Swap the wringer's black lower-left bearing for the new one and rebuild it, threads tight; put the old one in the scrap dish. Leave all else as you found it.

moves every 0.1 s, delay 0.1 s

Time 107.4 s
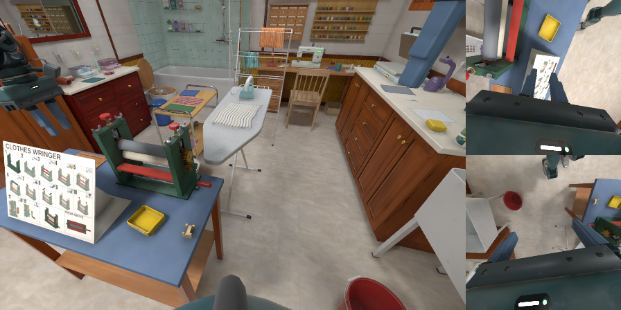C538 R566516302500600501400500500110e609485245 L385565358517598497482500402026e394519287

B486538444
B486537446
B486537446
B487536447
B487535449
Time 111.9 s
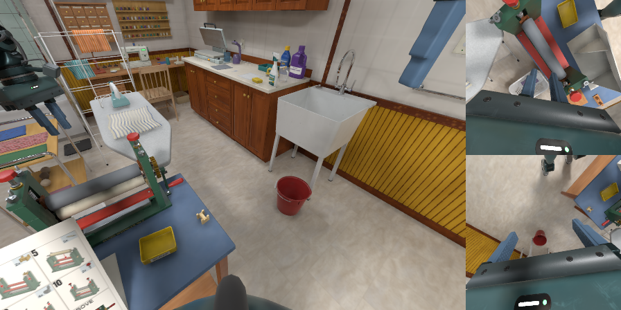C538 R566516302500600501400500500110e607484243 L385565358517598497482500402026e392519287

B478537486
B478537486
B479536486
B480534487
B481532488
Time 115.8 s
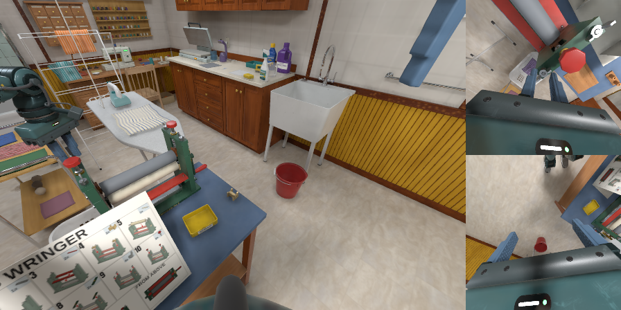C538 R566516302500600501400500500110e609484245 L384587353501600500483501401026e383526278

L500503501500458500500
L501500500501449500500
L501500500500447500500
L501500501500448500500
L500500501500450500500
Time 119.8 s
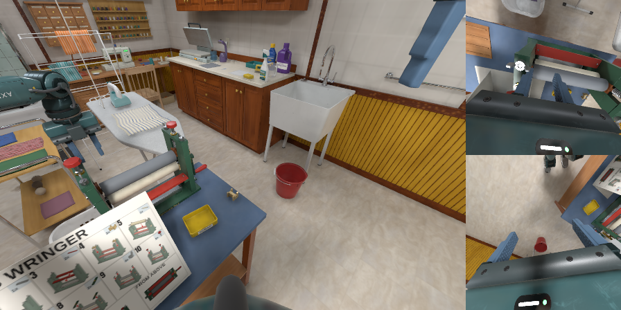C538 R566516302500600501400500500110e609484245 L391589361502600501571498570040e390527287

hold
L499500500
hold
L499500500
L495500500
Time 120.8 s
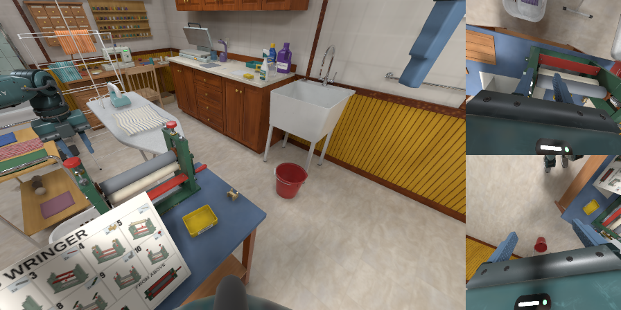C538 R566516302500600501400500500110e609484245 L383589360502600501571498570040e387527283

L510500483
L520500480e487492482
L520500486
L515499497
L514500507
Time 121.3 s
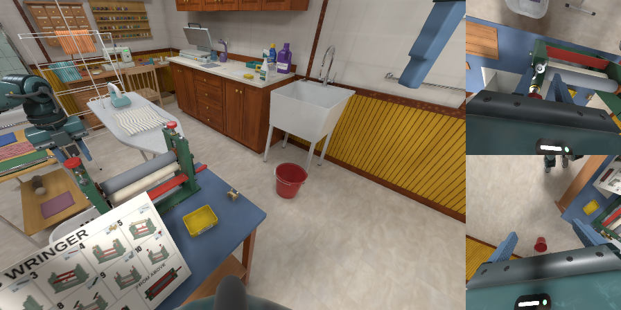C538 R566517302500600501400500500110e609485245 L389589352501600501571498570040e382525277

L515500514
L510500515
L502499514
L489499517
L480499520
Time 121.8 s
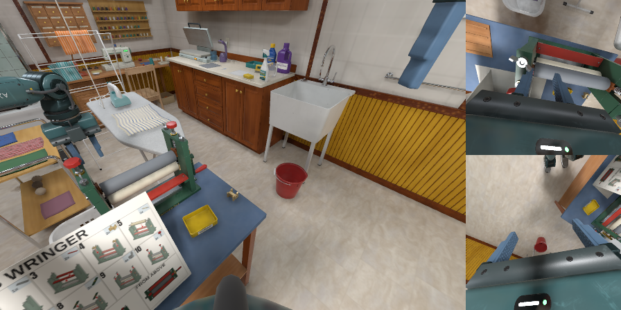C538 R566517302500600501400500500110e609485245 L392588360502600501571498570040e388526285

L480500513
L485501503
L486500493
L486500487
L490500485
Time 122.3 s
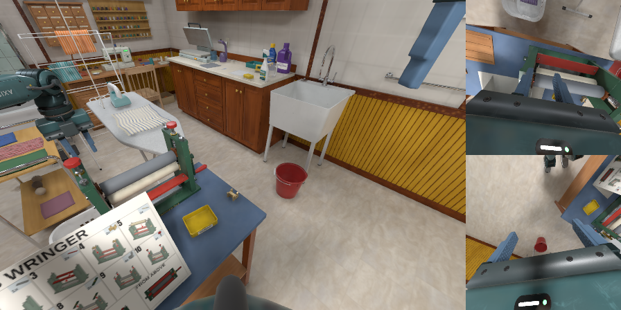C538 R566517302500600501400500500110e609485245 L384588361502600501571498570040e388528285

L498500486
L510500483
L520500480
L519500486
L515499497
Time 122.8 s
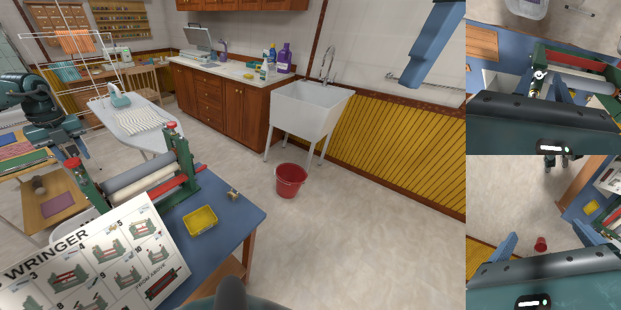C538 R566517302500600501400500500110e609485245 L389588352501600501571498570040e382526277

L514500507
L515500514
L510499515
L502499514
L489500517
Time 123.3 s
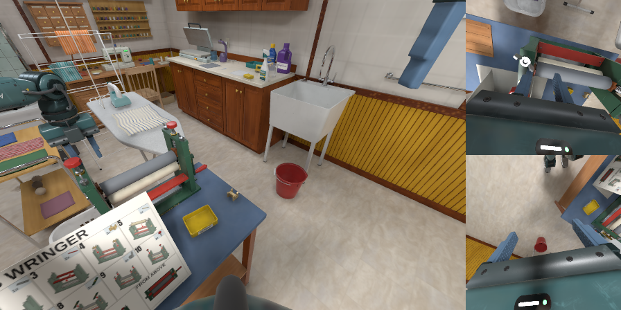C538 R566517302500600501400500500110e609485245 L394588357501600501571499570040e387526283

L480500520
L481500513
L486500504
L485500493
L485500486
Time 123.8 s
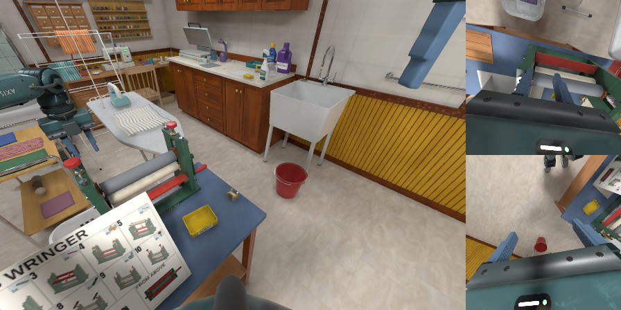C538 R566517301500600501400500500110e609484245 L385588362502600501571498570040e390528287

L490500485e488494486
L499500487
L511500483
L517500480500500500492
L507500490
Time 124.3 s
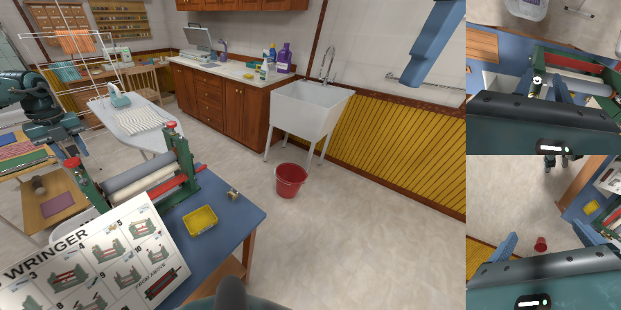C538 R566516302500600501400500500110e609484245 L387588353501600501571498570036e383525278

L493500502499500500488
L491501504
L495500501500500500500
hold
hold
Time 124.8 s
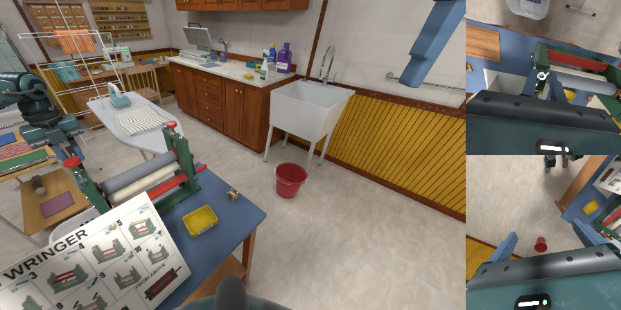C538 R566516302500600501400500500110e609484245 L384588353501600501571499570024e383525278

L500500500500500500487
hold
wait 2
L501500501500500500494
hold
hold
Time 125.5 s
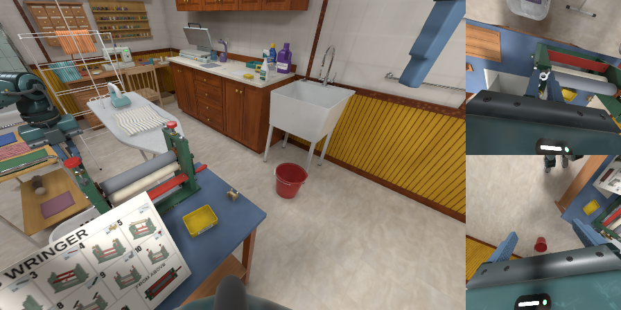C538 R566516302500600501400500500110e609484245 L384588353501600500571499570016e383525278

L500490500
L499481500
L492479498
L484484495
L476494493
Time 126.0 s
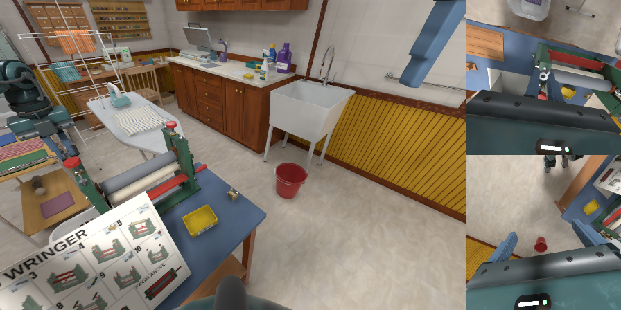C538 R566516302500600501400500500110e609484245 L380580352501600501571498570016e382523277

L472507490
L471523488
L474536487
L479544486
L485548487500500501500
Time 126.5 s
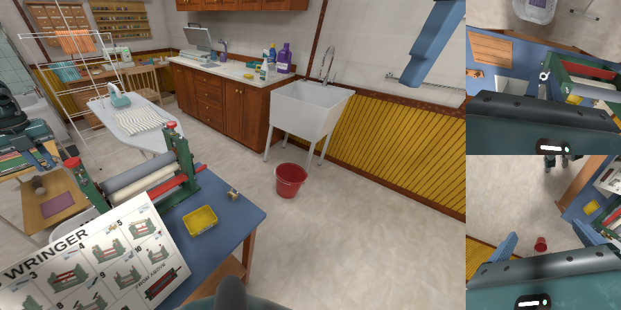C538 R566516302500600501400500500110e609484245 L365597345501600501571499571016e378530272

L490550488
L494550489
L497551489
L500550490
L502550491
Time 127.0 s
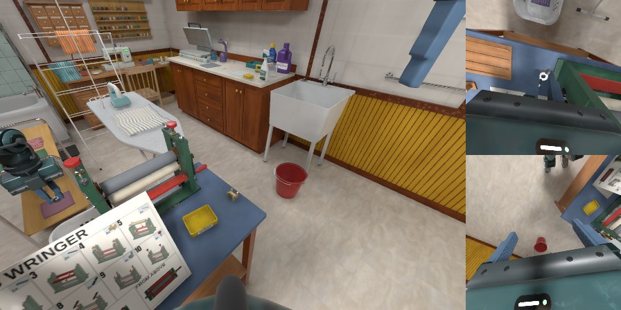C538 R566516302500600501400500500110e609484245 L363622340501600501571499571016e376540270

L503551491
L504550492500501501500
L505548492
L505542494
L503533496
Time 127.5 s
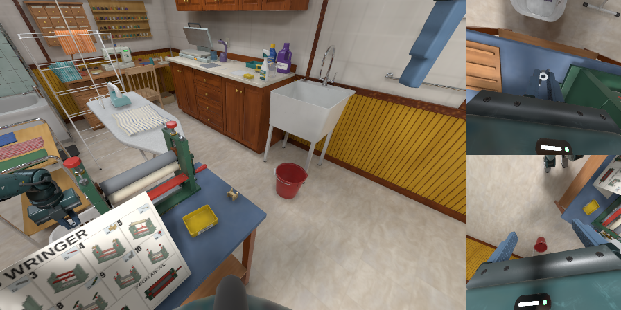C538 R566516302500600501400500500110e609484245 L365649335500600500571500570016e379552275

L502523498
L501515499500500500500
L500510500
L500508500
hold
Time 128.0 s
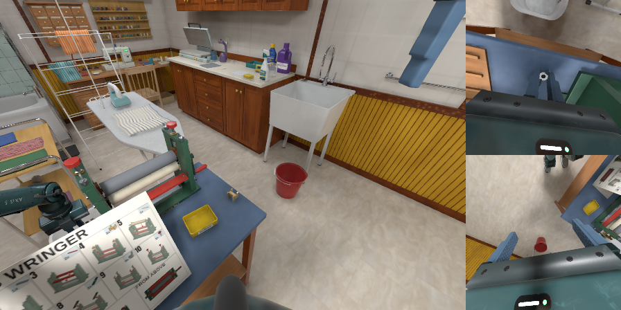C538 R566516302500600501400500500110e609484245 L366658335500600500571500570016e382558277

L500501500
hold
hold
L500500500500500500514
hold
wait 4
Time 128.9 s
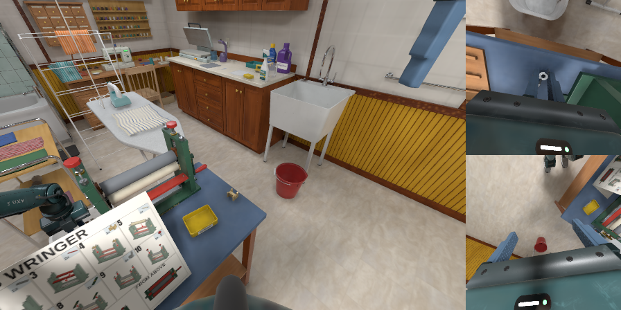C538 R566516302500600501400500500110e609484245 L366659335500600500571500570026e382558277

L500498500
L500488500
L500477500500503500500
L500466500500515500500
L501458500499526500500
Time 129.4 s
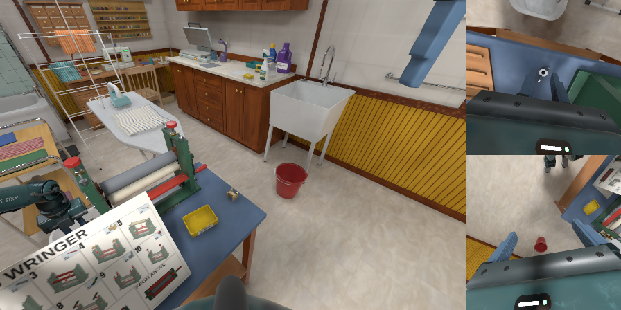C538 R566516302500600501400500500110e609484245 L366652335500600500575500567030e378552273

L502452500499532499500e488475485
L503449500499535499500e489475484
L503449500499536500500
L504449500499536500497
L506450500499536499500
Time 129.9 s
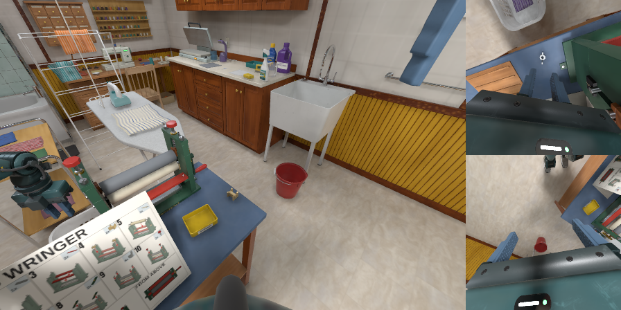C538 R566516302500600501400500500110e609484245 L367620335500600500600500501027e373539264

L508449500499536499500
L510449500499536500500
L513450500499536500500
L515451500499536499500
L518452500499536499500e501487499
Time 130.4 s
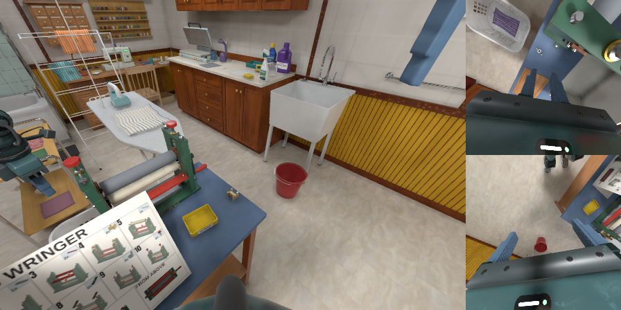C538 R566516302500600501400500500110e609484245 L373592334500600500577500436027e371533259

L523454500500536500500e502485501
L529458500500535500500e503487503
L535466500499534500500e505488507
L538477500499532500500
L539490499499530499500
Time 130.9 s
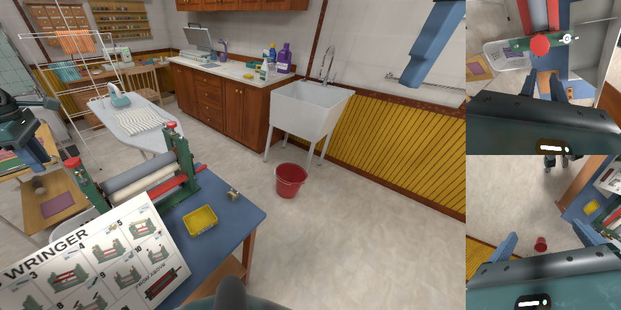C538 R566516302500600501400500500110e609484245 L388573334499600500527500404027e373527261

L537502499499527499500
L526510499500521500500
L516512500500515500500
L508510500500509499500
L505507500500506499500
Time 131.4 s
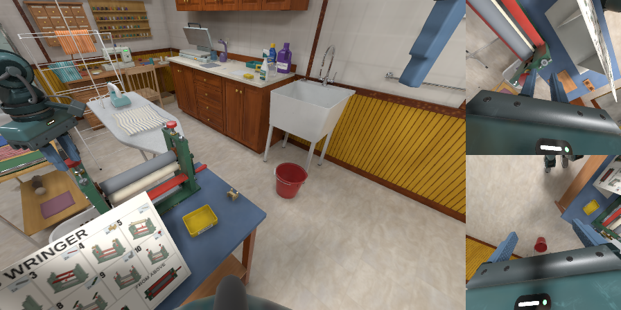C538 R566516302500600501400500500110e609484245 L403575333499600500486500401027e374527264

L502504500
hold
hold
hold
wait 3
L499509499
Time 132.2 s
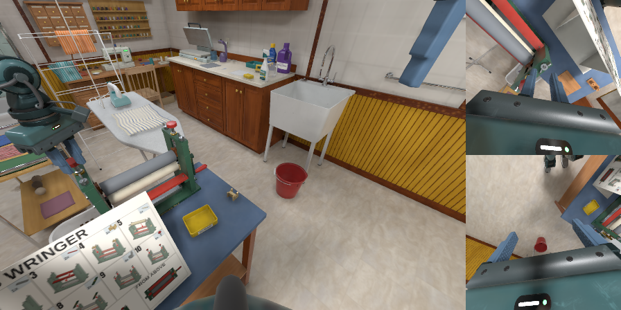C538 R566516302500600501400500500110e609484245 L404576333500600500482500402027e374527264

L499518498500501499500
L499521498
L500520499
L500518500
L500516500500496500500e500500500
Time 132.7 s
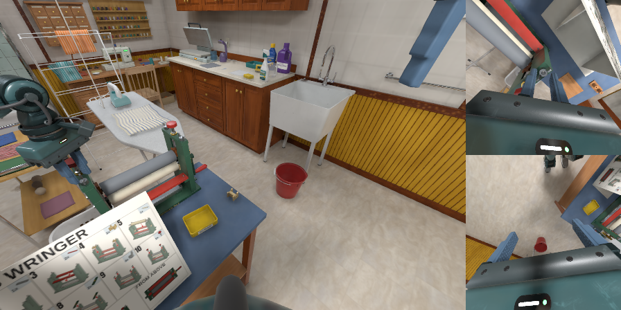C538 R566516302500600501400500500110e609484245 L403588333501600500483500402027e373531264

L500510500500478500500
L500502500501458500500
L500500500500449500500
L501500500500448500497
L501500500500448500496e500497499
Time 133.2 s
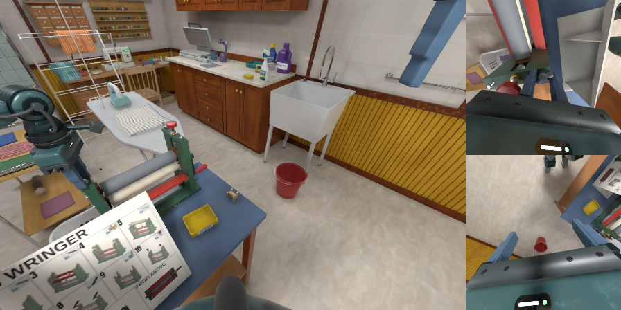C538 R566516302500600501400500500110e609484245 L403589333501600500552499415024e373531264

L500500500500450500500
L499500500500454500503
L500500500500457500500
L500500500500461500500
L500500500500462500500e500497499
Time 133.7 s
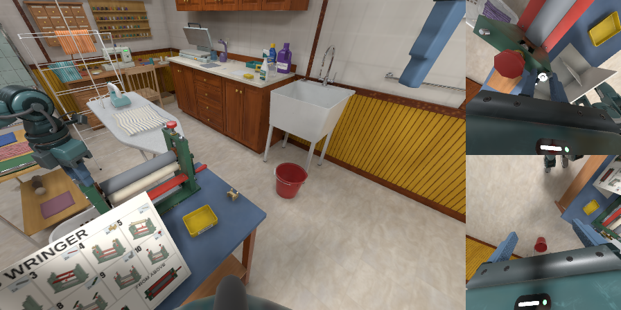C538 R566516302500600501400500500110e609484245 L403589333501600500599499484026e373530263

L500500500500458500500
L500500499500454500500
L500500499500452499500
L502500500500454499514e501497501
L508499498500472500500
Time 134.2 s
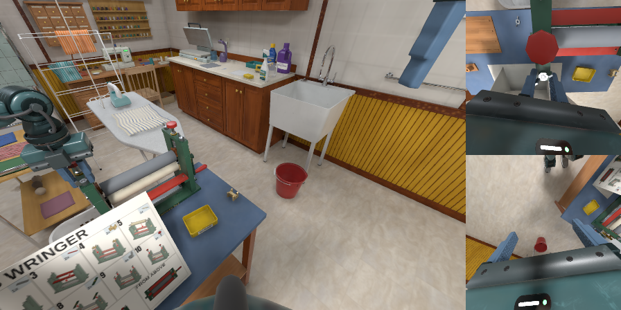C538 R566516302500600501400500500110e609484245 L403590333502600501577498564026e373529263

L515499496500490500500
L516500496
L514500500
L514499507
L514499513
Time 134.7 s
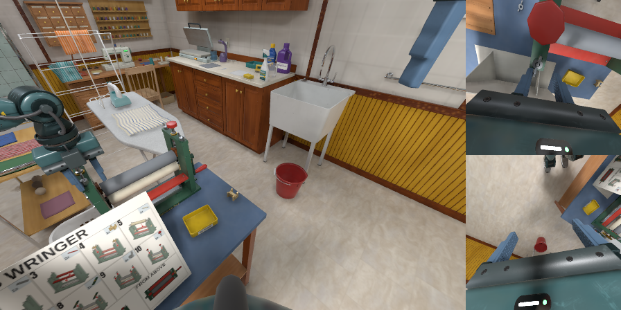C538 R566516302500600501400500500110e609484245 L411589333502600500571499570040e375528266

L510500515
L502500514
L489500517
L480500520
L480500513
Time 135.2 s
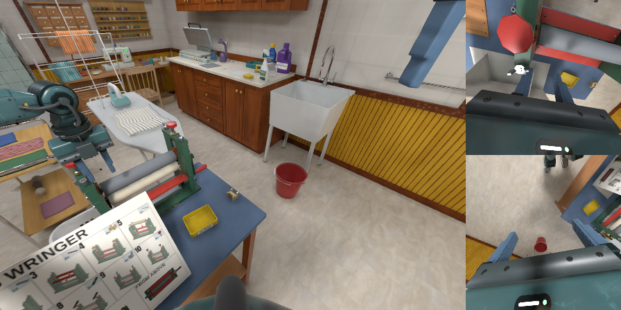C538 R566516302500600501400500500110e609484245 L409589342502600500571498570040e379527273

L485500503
L486500493
L486500487
L490500485
L498500486
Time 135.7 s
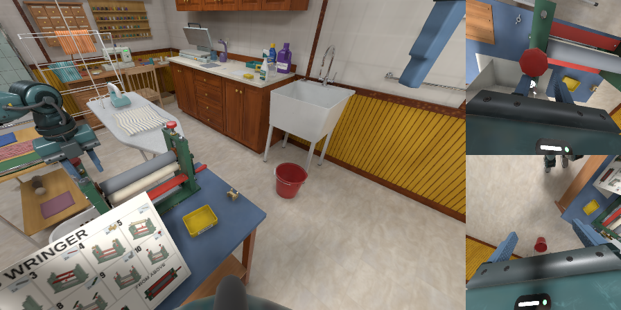C538 R566516302500600501400500500110e609484245 L402589338502600501571498570040e375529267

L510500483e495498489
L520499480
L520499485
L515499496
L514500507
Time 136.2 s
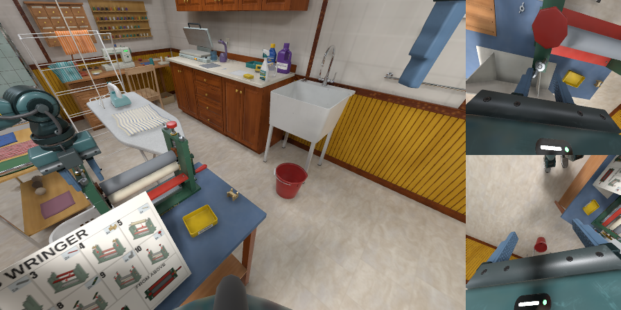C538 R566516302500600501400500500110e609484245 L409589332502600501571498570040e374528264

L514500514
L509500515
L502500514
L490500517
L481500520
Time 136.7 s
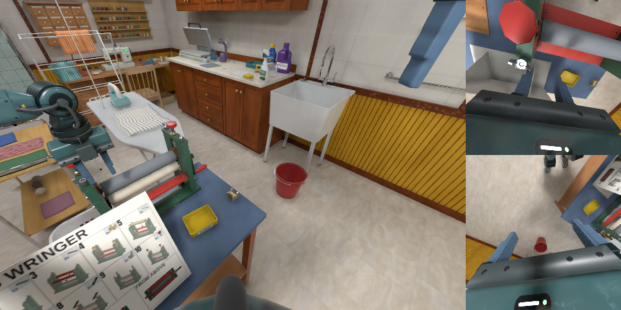C538 R566516302500600501400500500110e609484245 L412589339502600500571498570040e378527272

L485500514
hold
hold
hold
L495500500
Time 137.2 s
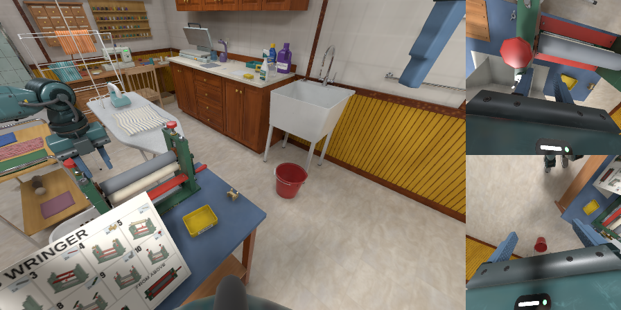C538 R566516302500600501400500500110e609484245 L408589343502600501571498570040e379527273

L489500499
L486500493
L485500487
L490501486
L499500486
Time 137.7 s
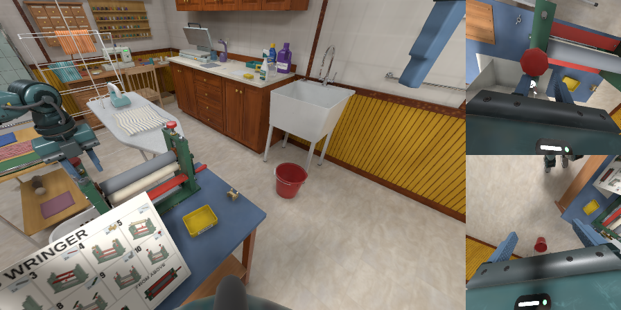C538 R566516302500600501400500500110e609484245 L402589338502600501571498570040e376529268

L511500483
L519499480
L519499486e499496496
L515499496
L514500507
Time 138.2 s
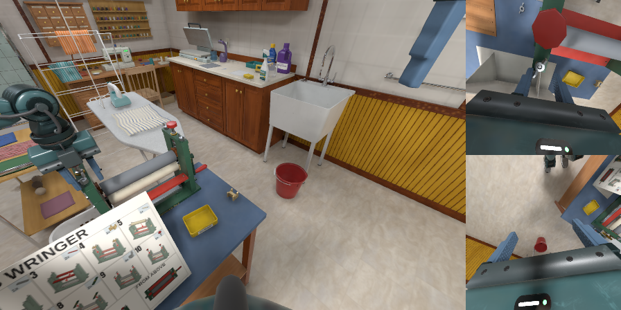C538 R566516302500600501400500500110e609484245 L409588332502600501571498570040e374528264

L514500514
L510500515
L502500514
L489500517
L480500520
